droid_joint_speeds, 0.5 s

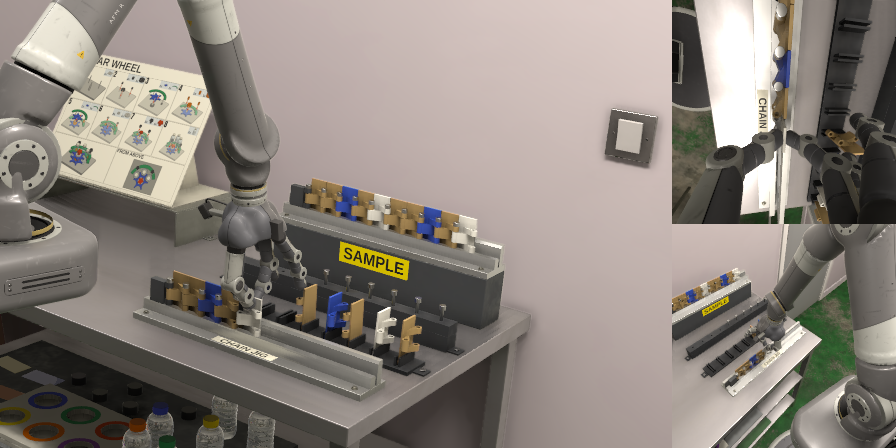R joints 6 28 5 129 -5 18 -18, 507 4 97, 14 4 -99, 96 22 15, 0, tips 0 -11 175, 30 94 176, 0 9 178, -30 94 176. Torso joints 864. Base. Camera -623 -1369 775, 66 69 -29, 74 -67 8

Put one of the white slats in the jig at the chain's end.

[-0.07, -0.01, -0.02, 0.01, 0.00, 0.00, 0.05, 1.00, 0.000, 0.000, 0.000, 0.000, 0.000, 0.000, 0.000, 0.000, 0.000, 0.000, 0.000, 0.000, 0.000, 0.000, 0.000, 0.000]
